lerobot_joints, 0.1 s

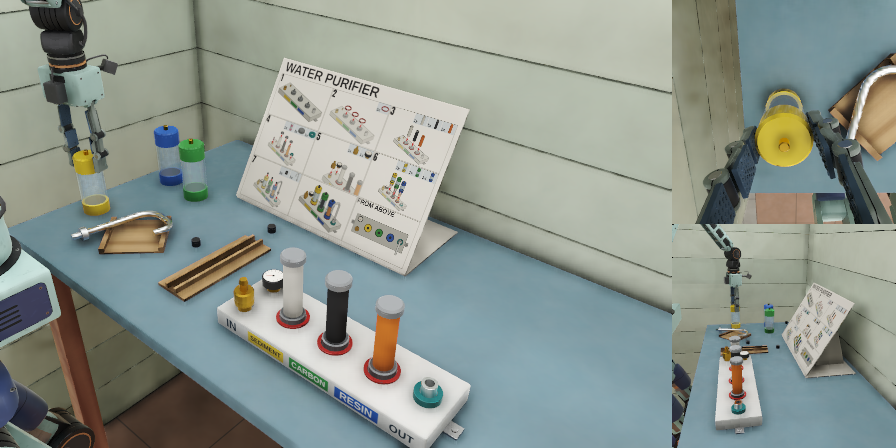R joints -46 22 -10 116 5 42 19, 366 262 959, 1 0 -100, 26 -97 0, 51. Torso joints 377. Base. Camera -163 -768 1471, 68 52 -52, 63 -78 4
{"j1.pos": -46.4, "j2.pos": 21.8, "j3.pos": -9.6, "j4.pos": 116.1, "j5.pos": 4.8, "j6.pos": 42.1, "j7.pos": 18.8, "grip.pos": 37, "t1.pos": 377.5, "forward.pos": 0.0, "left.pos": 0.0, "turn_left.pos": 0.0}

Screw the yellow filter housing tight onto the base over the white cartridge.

{"j1.pos": -46.4, "j2.pos": 21.2, "j3.pos": -9.7, "j4.pos": 116.0, "j5.pos": 4.6, "j6.pos": 42.9, "j7.pos": 18.9, "grip.pos": 30, "t1.pos": 377.6, "forward.pos": 0.2, "left.pos": 0.0, "turn_left.pos": 0.0}
